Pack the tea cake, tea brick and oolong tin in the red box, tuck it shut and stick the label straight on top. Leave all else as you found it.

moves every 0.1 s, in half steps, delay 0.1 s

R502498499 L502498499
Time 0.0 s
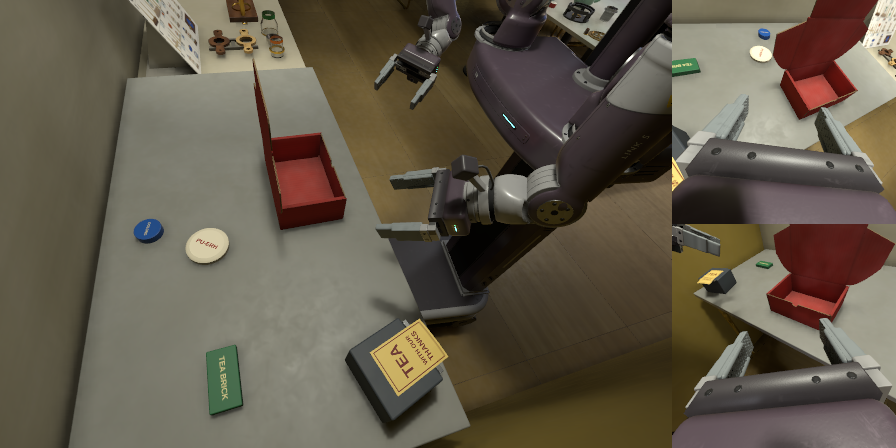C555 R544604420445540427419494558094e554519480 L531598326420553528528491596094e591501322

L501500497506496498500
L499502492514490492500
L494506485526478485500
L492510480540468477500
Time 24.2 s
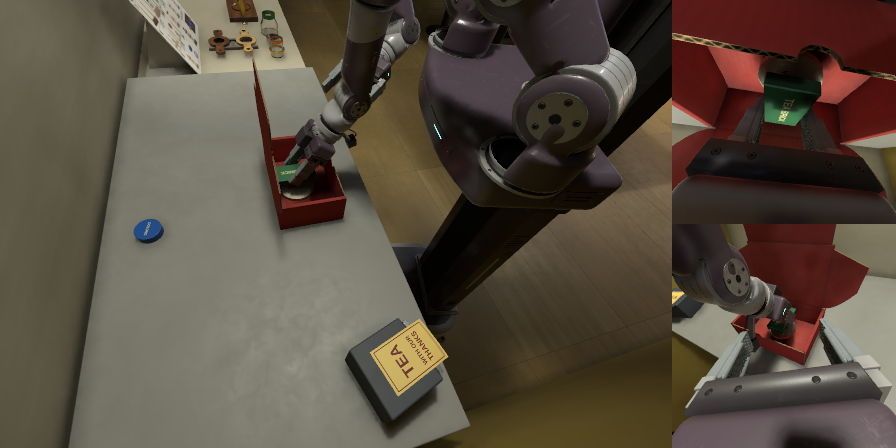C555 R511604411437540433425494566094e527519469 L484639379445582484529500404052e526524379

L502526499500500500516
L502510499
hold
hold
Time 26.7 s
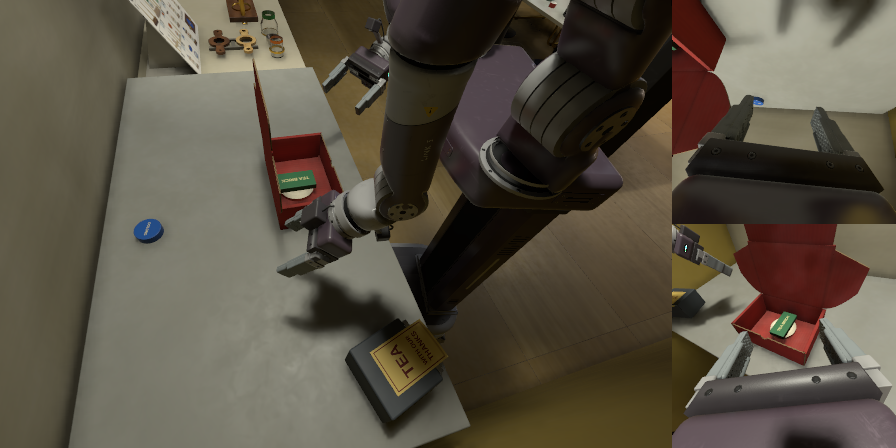C555 R511604410437540433425494566094e527519469 L486615309433574505493500400082e528505306

L410530495500518506500
L405534516500516506500
L406534534500512504500
L409532543500510504500
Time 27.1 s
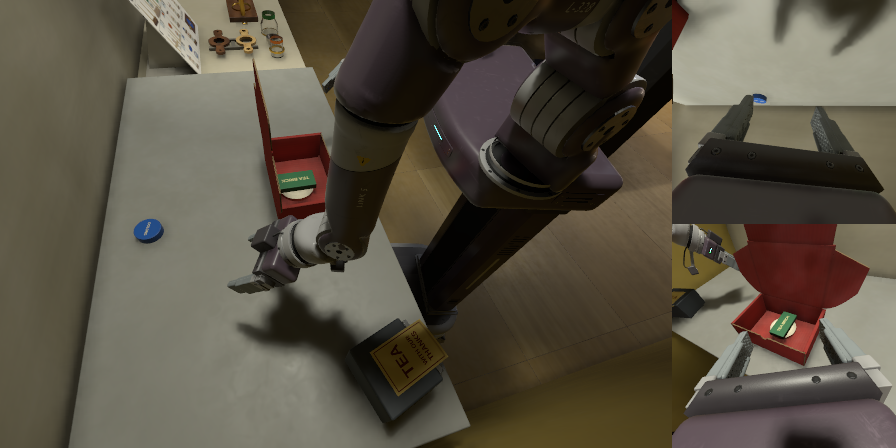C555 R511604410437540433425494566094e527519469 L466623308432572515479500402082e518515306

L412532550501510504500
L411532553501508504500
L412530555501506504500
L413528557501506504500
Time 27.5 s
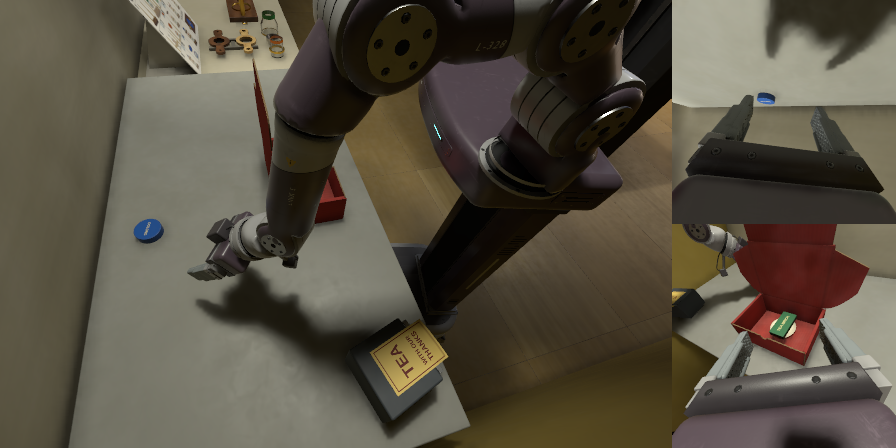C555 R511604410437540433425494566094e527519469 L446630318431570520472500404082e509527314

L415526558501506504500
L414526558501506502500
L415522556501504502500
L419516552
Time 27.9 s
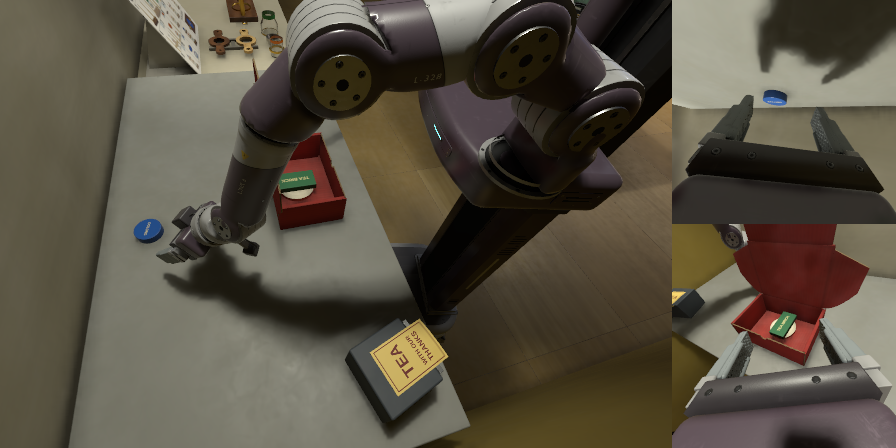C555 R511604410437540433425494566094e527519469 L427636330432569523468500405082e503540322

L437510541501502502500
L457504528
L479500517501500502500
hold
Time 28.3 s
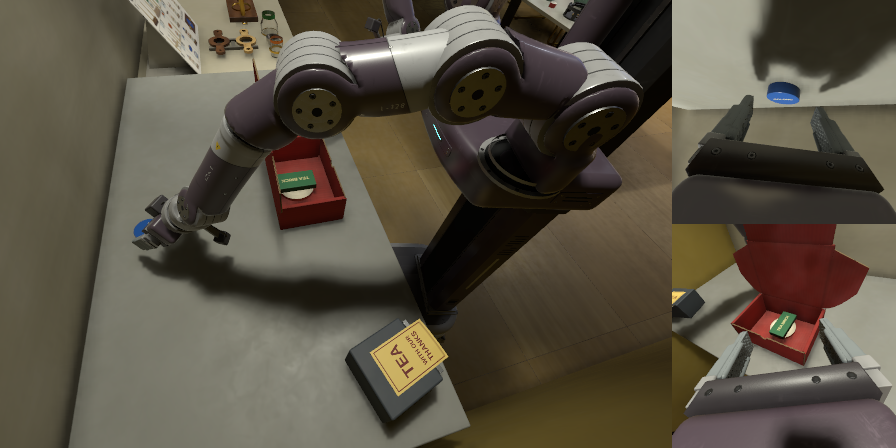C555 R511604410437540433425494566094e527519470 L415639336432569524466500406082e500547325

hold
hold
hold
hold
L493506503
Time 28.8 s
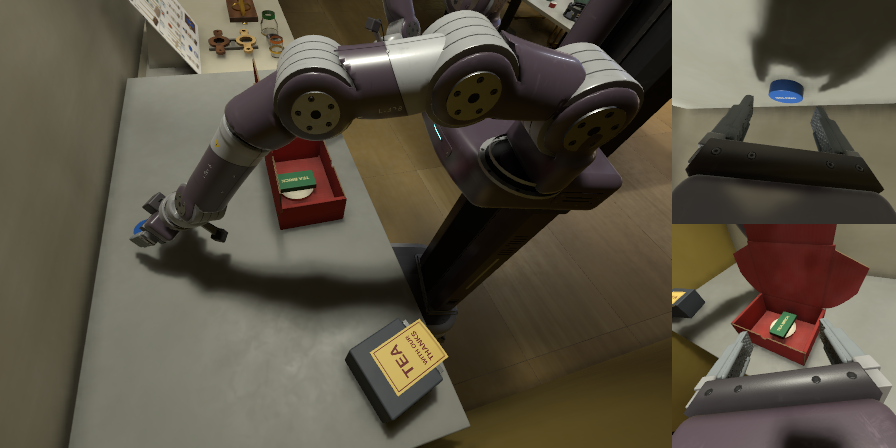C555 R511604410437540433425494566094e527519470 L414639337431568524467500406082e500547326

L483516507
L476524510
L473526509
L475524508
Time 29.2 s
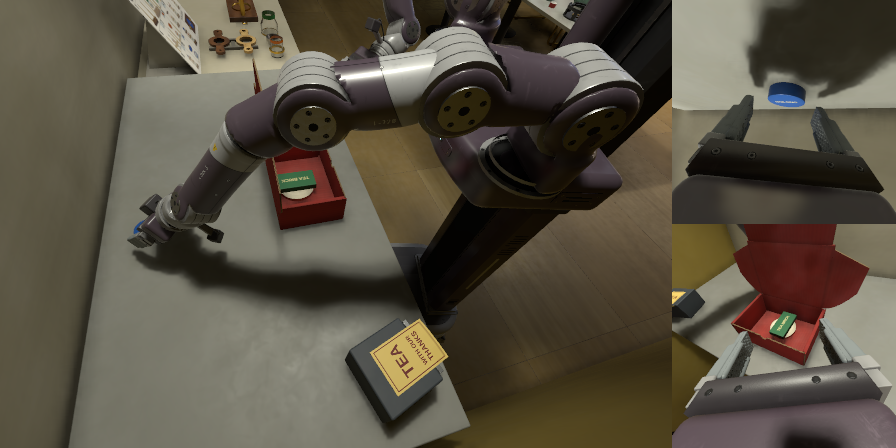C555 R511604411437540433425494566094e527519469 L410643339432569524467500406082e500557327

L481518506501500502496
L491508504
L498500501
L502498499498500501496
